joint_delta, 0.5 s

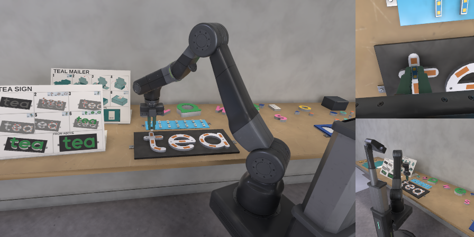R joints -30 45 75 0 61 45, 573 220 65, 0 -1 -100, -26 -96 1, 11. Torso joints 439. Base. Camera -325 547 586, 80 -42 -44, -43 -90 6

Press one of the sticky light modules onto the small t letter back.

R500524510500465500489 B500500500
